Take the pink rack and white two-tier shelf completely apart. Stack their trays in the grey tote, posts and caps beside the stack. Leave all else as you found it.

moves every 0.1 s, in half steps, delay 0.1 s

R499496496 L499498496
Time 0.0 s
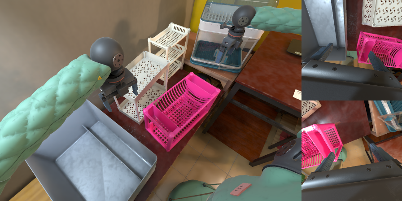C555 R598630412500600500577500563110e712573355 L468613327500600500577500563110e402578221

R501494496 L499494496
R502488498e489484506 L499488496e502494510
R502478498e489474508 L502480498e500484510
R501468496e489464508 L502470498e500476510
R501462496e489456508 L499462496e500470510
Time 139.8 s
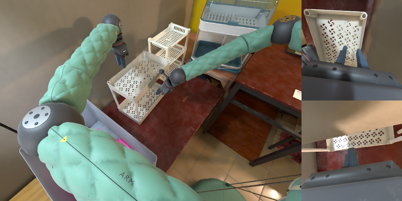C555 R503683391449585515550515585000e646584397 L454630403501600496428503569030e449566277

L514526577504482501500
L510538543502492502500
L503532516502496502500
L500514502
hold
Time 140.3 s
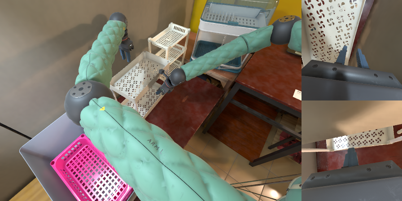C555 R503683392449585515550515585000e646584397 L457637421501600499418501558030e461570293

hold
hold
R492514501
R481530505
R465552510502500500500e440534480
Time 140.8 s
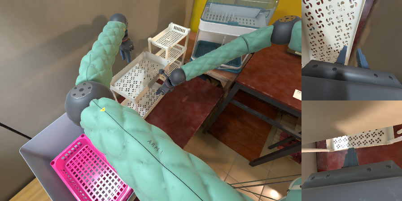C555 R502684392449585515550515585000e646585397 L457637421500600499418501558030e461570293

R456566514e426542475
R450576513e421552467
R450580513 L501500496
R451580513 L502510498
R455578512502500500500 L504526497
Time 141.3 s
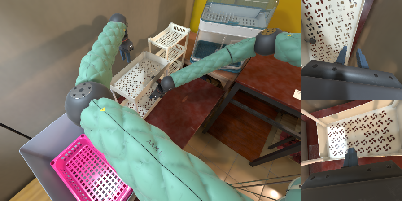C555 R490703396449585516550514585000e630595391 L457638421500600500418501558030e461570293

R459572511e420554449 L504538499
R465566508 L502544500500500502500
R477546506 L502542500
R488534502500500500500 L504538499
R496526501 L506536499
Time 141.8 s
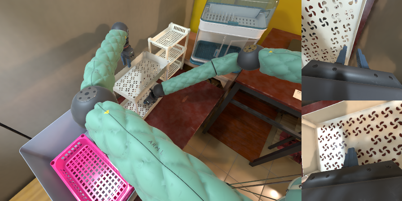C555 R479722399450585516550514585000e615608380 L456649421500600499418500558030e463575294

R501524496 L504530497
R505526495 L502518500
hold
hold
hold
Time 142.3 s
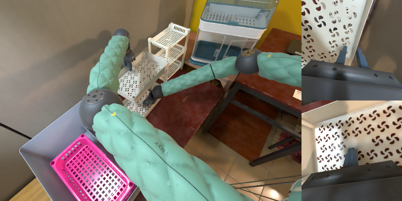C555 R478724400449584517550514586000e613610378 L457655421500600500418500558030e465579295

hold
hold
hold
L504494499
hold
hold
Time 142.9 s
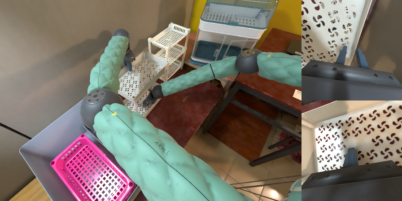C555 R478724400449584516550514586000e613610378 L457656421500600500418500558030e465579295

hold
L500496498500500500470
L498496498
hold
L500498500
hold
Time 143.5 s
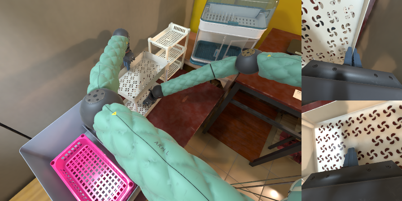C555 R478724400449584516550514586000e613610378 L456655421499600500418500558002e465579295

L506496497
L506486497
L506474497
L506464497
L504452497
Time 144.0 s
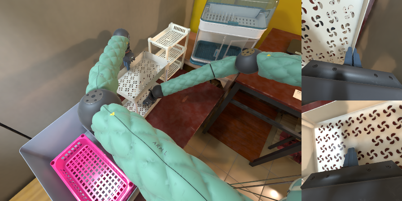C555 R477724400449584516550514585000e613610379 L456655421498600501419498558002e464579295

L504438497497500496500
L506446497
R507526495 L501432492498502498500
L499422482498504498500e496464503
L494426452500512498500
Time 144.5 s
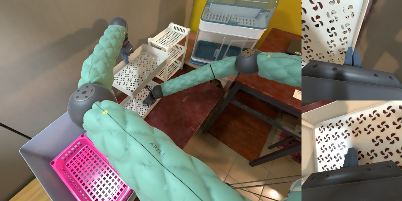C555 R477724400448584516550514586000e613610378 L456639420499600500419499559002e462572293

L486444423500522498500
L483464405498530498500
L485478403498534498500
L485488403498536498500
L484494401498538498500
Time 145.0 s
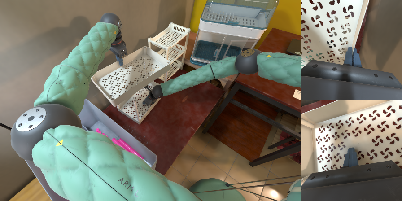C555 R477724400449584516550514586000e613610378 L452628398499600500437499577002e447565274

L484498401498536498500
L484502401498536498500
L484504401498536498500
L484506399498538498500
L484504399498536498500
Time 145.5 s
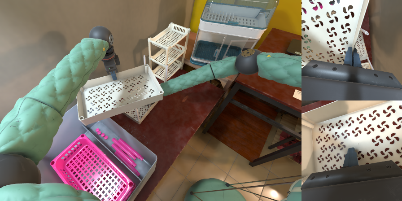C555 R477724400449584516550514586000e613610378 L447629371499600501467499594002e435565248

L484504401496536501500
L485506403496536501500e484500420
L484506401498536498500e486496419
L484506401498536498500
L485506403498536498500
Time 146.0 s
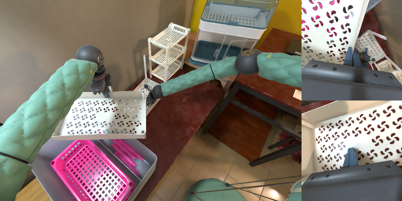C555 R477724400448584516550514586000e613610378 L443631344499600501502499600002e429564222

L485504405498536500500
L485506403496534501500
L484510401496534501500
L485512405498536500500
L485518407498536500500
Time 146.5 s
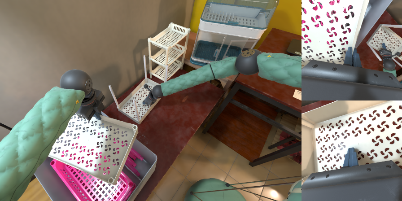C555 R477724400449584516550514586000e613611378 L438634318499600500536500593002e428564195

L485526407498534500500
L486538411496530501500e512500431
L486550421496524501500e511498445
L493552448496514501500
L498542476
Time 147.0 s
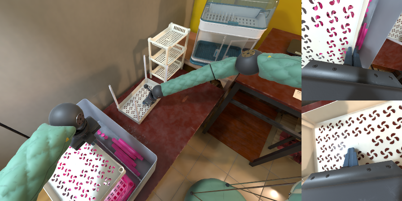C555 R477724400448584517550514586000e613611378 L434645295499600500561501579002e432563173

L501522492
hold
hold
hold
R505504495e479504487 L502518500500502500500
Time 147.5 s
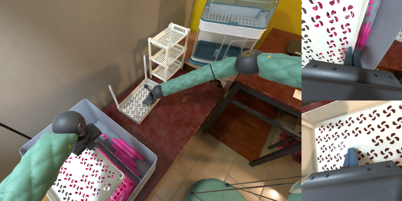C555 R477724400448584516550514586000e613611378 L434650293499600499562501579002e432564171

R501486496e482492493 L500542502
R496476491e485490497 L500568502502500500500
R496472478 L502586500504500501500
R495482460 L503594495
R492492453 L503590493
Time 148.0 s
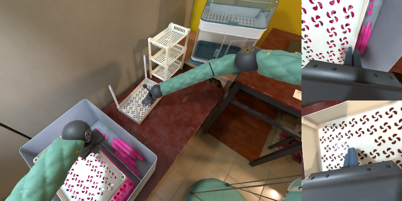C555 R476721397450585516550514585000e613607380 L433667294500600502563498578002e432567173

R493506461 L504574497
R493516475 L502554500
R496530487 L502540500
R499536492e468530467 L504530499
R504526497 L504516499
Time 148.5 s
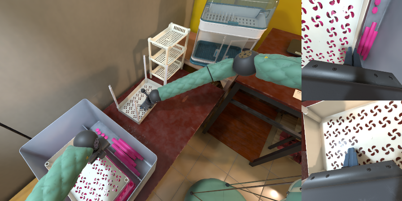C555 R473724390449585516550514585000e610611377 L433685293500600502563498578002e431574178

R506526499
L498500502
hold
L500498500502500502528
hold
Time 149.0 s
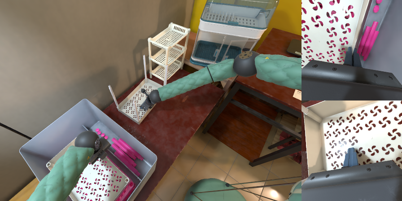C555 R473724390449584516550514585000e609611376 L433686293501600501563499578002e431575180

hold
hold
L500494500
L502478500
L502454502
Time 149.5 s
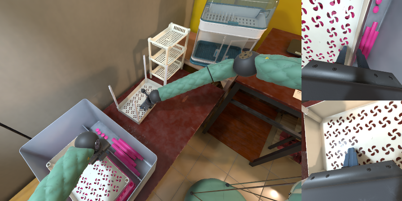C555 R473724390449584516550514585000e609611376 L433686293500600502563498578030e431574179

L505428503
L508412509
L519410529503500504500e496480511
L533420549503500508500e492484534
L545434567505500507500
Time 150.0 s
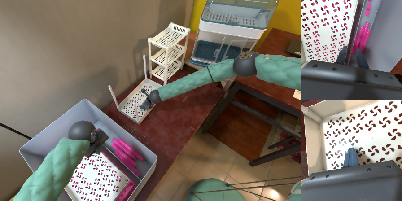C555 R473724390449584516550514585000e609611376 L436666298498600504563498578030e431569176

L550446576505500507500
L553456582506500509500
L554462586506500509500
L556468585506500509500
L556470587508500509500e497502594
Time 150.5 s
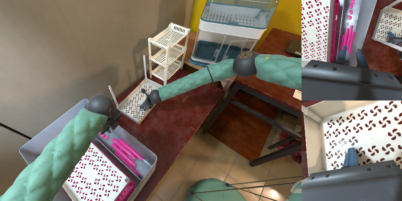C555 R473724390449584516550514585000e609611376 L449653319490599509563500578030e429569192

L556474585508500509500
L556476587508500509500
L556482587506500509500
L554484588506500509500
L552494586505500507500
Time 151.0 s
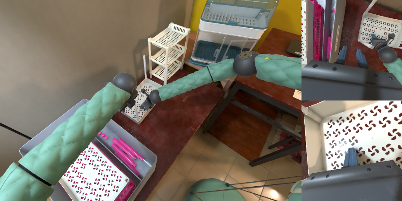C555 R473724390449584516550514585000e609611376 L464648343482597514563500578030e429571217

L546508575505500505500
L527528548
L508544523502500502500
L497552509
L496554503e507522515
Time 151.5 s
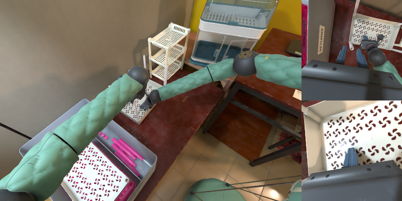C555 R473724390449584516550514585000e609611376 L471655357478596517562500578030e432575235

L496548503
L499542504
L501522504
hold
hold
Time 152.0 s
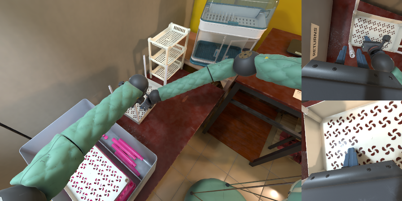C555 R473724390449584516550514585000e609611376 L470665359478596517563500578030e434580237

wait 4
L500500502
hold
hold
hold
L504498497500500500470
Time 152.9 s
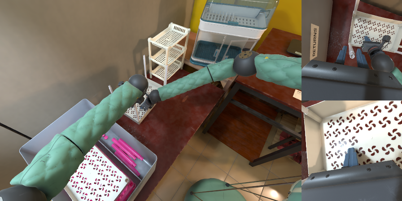C555 R473724390449584516550514585000e609611376 L469665359478596517563500578030e434580237

L506498497
hold
hold
L504488499
L504476499
L504464499
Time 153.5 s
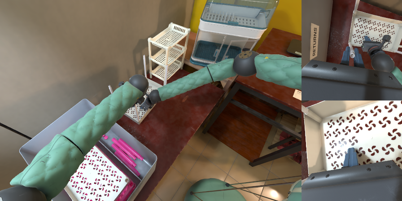C555 R473724390449584516550514585000e609611376 L470665358478596517563500578013e433580237

L504450499
L504448497
L504432497497500496500
L502414498489500486500
L501400492484502477500
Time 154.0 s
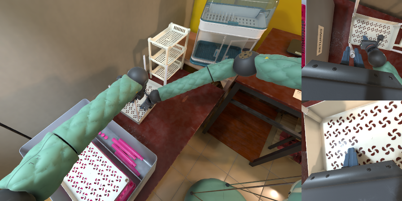C555 R473724390449584516550514586000e609611376 L470652358479596517563500578013e432575235

L496394480481502473500
L492396469481500473500e494460487
L482406456481500473500
L472416444479500473500
L463430429479502471500
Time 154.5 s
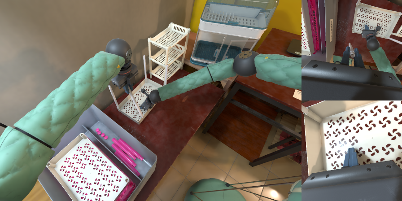C555 R473724390449584516550514585000e609611376 L468626351503600501563497578013e430564230

L455444419479502471500
L452462413481500471500
L450474411481500473500
L445490408482500477500e496500444
L448506414487502482500
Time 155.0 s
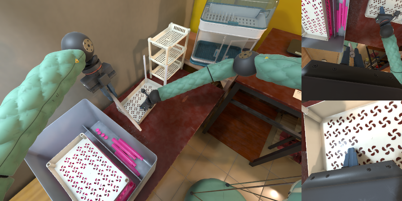C555 R473724390449584516550514586000e609611376 L455613329529594483563494578013e428562213

L449530420492500489500
L455554431
L466576447498500500500
L478588467
L491600483e501524506
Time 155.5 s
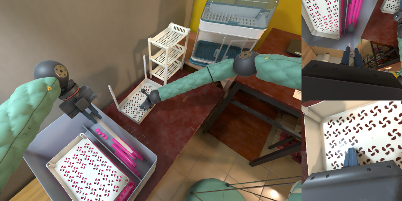C555 R473724390449584516550514586000e609611376 L443623310538590477562494578013e428564196

L499606494
L502602502
L505604503
L505600503
L505594503
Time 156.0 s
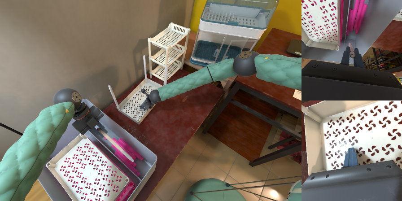C555 R473724390449584516550514585000e609611376 L441652308537590477563494578013e429572198

L505576503
L505554503e503520528
L504526501
hold
L502498500
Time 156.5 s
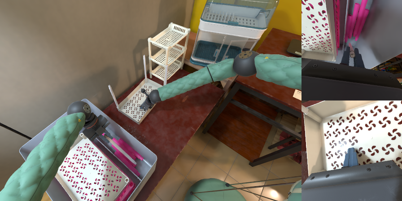C555 R473724390449584516550514586000e609611376 L442671308537590477562494578013e429578202

hold
R506522497 L500500502500500500508
R504504497 L492514510
R500486500 L483532517
R491476508 L474546525
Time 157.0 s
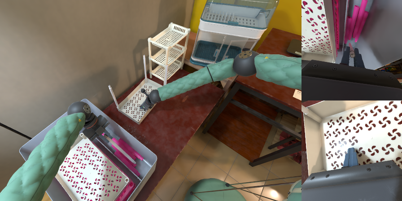C555 R473724390449585516550514585000e609611376 L440674310538590477562494578014e430579203

R480472516 L466554528
R466482524e445504467 L463558531500500502508
R455494532e430516450 L461560533503500506500
R460504527e433530443 L463566533509500517500
R473514519e445538443 L467572532517498525500
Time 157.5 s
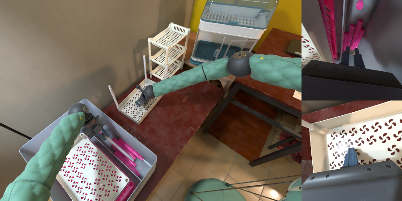C555 R463721397450585516550514585000e602609373 L430690319537591478562494578014e431587215

R490528510e455546443 L473574529524498530508
R498532502e462548446 L476576525524500532500
R506526497e470540455 L481576520524500532500
L485572517521500529500
L488564514516500522500
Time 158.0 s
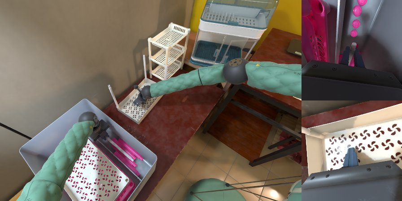C555 R460724399449584516550514586000e596613366 L423710326511599498562495578015e433593217

L494548511510500512500
L499528504505500507500
hold
hold
hold
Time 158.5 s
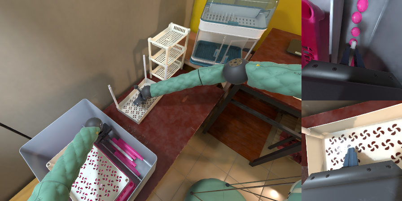C555 R460724399449584516550514586000e596613366 L421719327503600504562495578014e435598218

L502498500
L502498502500500500516
hold
hold
hold
L502486498
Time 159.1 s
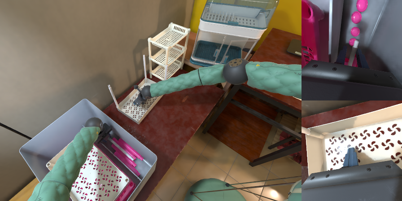C555 R460724399449584516550514586000e596613366 L421719328503600504562495578030e435598218

L500466498
L500440498e492474491
L499416496e488460488
L497400494e488460478
L499394496e490462475
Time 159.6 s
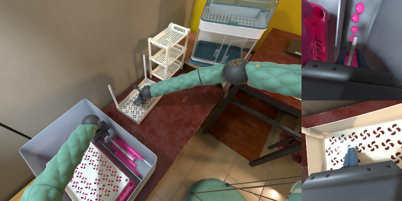C555 R460724399449584516550514586000e596613366 L421707327503600504562495578030e432591214

L499394496e490462479
L497392496e491462483
L500394502500500502500
L500392510503500504500
L507400525503500506500
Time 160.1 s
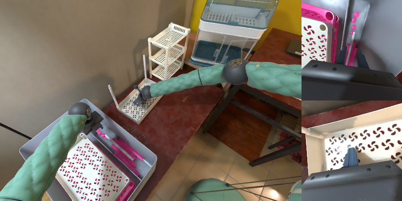C555 R460724399449584516550514586000e596614366 L420678326502600505562495578030e429579205

L510406543503500508500
L515416562504500509500
L520424578504500511500e501484563
L523438585506500511500e503486575
L524448589506500511500
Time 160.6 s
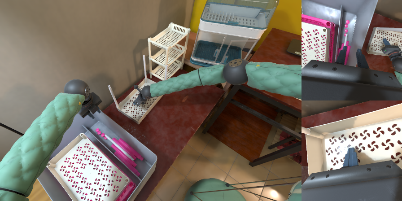C555 R460724399449584516550514586000e596614366 L423655340494599509562497578030e429572212

L525456593506500511500
L527462597506500509500
L526468601506500511500
L526478599504500511500
L523498593504500509500
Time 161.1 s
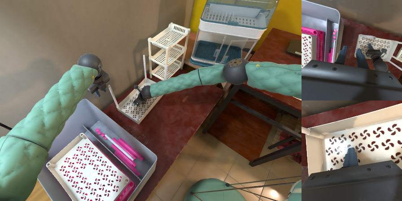C555 R460724399449584516550514586000e596613366 L429643366485598514563499578030e431570233

L517522586506500509500
L509544559505498507500
L499556531
L496562511
L495558505
